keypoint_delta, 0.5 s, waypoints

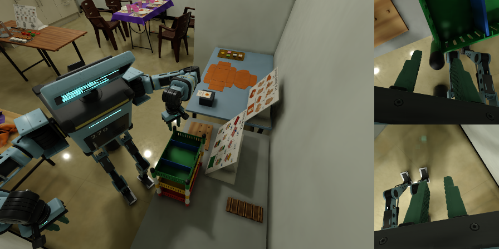R -457 713 146, 0 100 1, -70 1 -71, 22. L -70 729 624, 0 100 -1, -80 0 -60, 41. Base. Camera 1070, 0 75 66, 100 0 0

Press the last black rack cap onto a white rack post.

R500500500 L483454583476500483522500517 B500500500
